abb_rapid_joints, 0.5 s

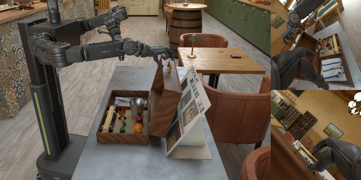R joints 95 41 -90 68 90 -23 2, 749 -192 325, 51 25 -82, 73 37 57, 43, tips 12 12 105, 20 68 105, 5 67 105, -8 34 56, -18 33 50. L joints 108 24 -92 110 81 -61 46, 458 -63 286, 0 0 -100, -68 73 0, 81, tips 13 10 103, 20 -89 104, 5 -89 105, -8 -34 56, -18 -33 51. Torso joints 729. Base. Camera 886 -1213 694, -25 86 -45, 96 27 -1
T_ROB_R: MoveAbsJ [95.2,41.1,-89.7,68.4,90.1,-23.0,1.8], vmax, fine, tool0;
T_ROB_R: g_MoveTo 43.2;
T_ROB_R: Set_thumb [12.3,11.6,104.7];
T_ROB_R: Set_index [19.9,67.6,105.3];
T_ROB_R: Set_middle [5.2,67.1,105.3];
T_ROB_R: Set_ring [-8.1,33.6,55.8];
T_ROB_R: Set_little [-17.8,32.8,49.7];
T_ROB_L: MoveAbsJ [108.4,23.5,-92.3,110.0,81.5,-61.3,46.1], vmax, fine, tool0;
T_ROB_L: g_MoveTo 80.6;
T_ROB_L: Set_thumb [12.6,10.4,103.3];
T_ROB_L: Set_index [19.8,-89.1,104.3];
T_ROB_L: Set_middle [5.3,-89.4,104.9];
T_ROB_L: Set_ring [-8.0,-33.6,56.1];
T_ROB_L: Set_little [-18.1,-32.8,50.5];
Set_torso [728.5];
Set_base [0.0,0.0,0.0];

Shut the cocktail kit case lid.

T_ROB_R: MoveAbsJ [90.3,36.4,-86.6,60.8,94.7,-21.2,-6.5], vmax, fine, tool0;
T_ROB_R: g_MoveTo 26.0;
T_ROB_R: Set_thumb [12.4,21.2,104.2];
T_ROB_R: Set_index [19.9,58.9,105.3];
T_ROB_R: Set_middle [5.2,58.4,105.3];
T_ROB_R: Set_ring [-8.2,33.6,54.8];
T_ROB_R: Set_little [-17.4,32.8,49.5];
T_ROB_L: MoveAbsJ [108.3,23.5,-92.3,109.8,81.5,-61.3,46.0], vmax, fine, tool0;
T_ROB_L: Set_thumb [12.8,10.0,103.6];
T_ROB_L: Set_index [19.2,-88.8,104.1];
T_ROB_L: Set_ring [-8.0,-33.6,56.0];
T_ROB_L: Set_little [-18.0,-32.9,50.5];
Set_base [0.0,0.1,0.0];
